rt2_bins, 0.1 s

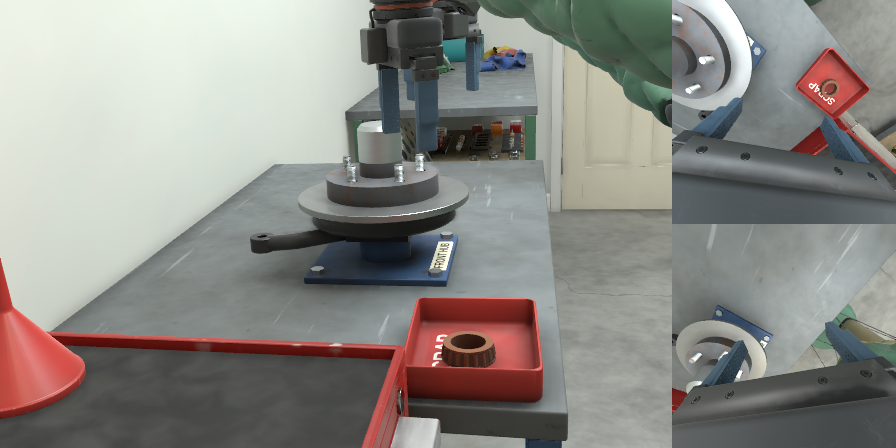R 526 -266 217, 0 0 -100, -90 -44 0, 110. L 657 92 219, 0 0 -100, -13 99 0, 110. Camera 826 936 373, -9 -95 -29, -99 12 -7

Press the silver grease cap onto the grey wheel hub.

0 128 128 128 128 128 128 0 128 132 128 128 128 128 0
